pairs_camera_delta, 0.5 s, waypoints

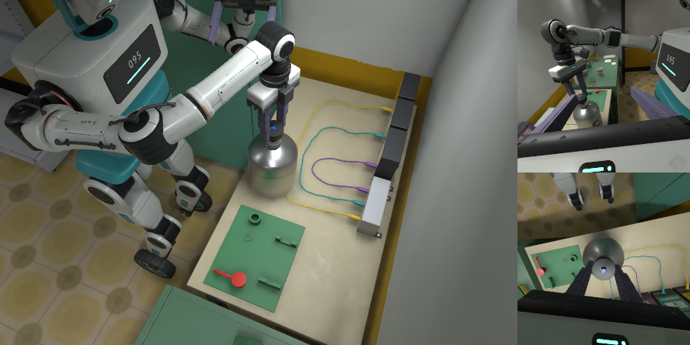R 36 -112 916, 2 55 83, 67 -62 40, 51. L -52 -330 915, -17 95 -25, -98 -14 13, 128. Base. Camera 927, -3 -55 -83

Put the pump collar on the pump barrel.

R: position x=-2 y=+8 z=+11 rotation rx=-0.1 ry=-6.2 rz=-9.8 grip=-10
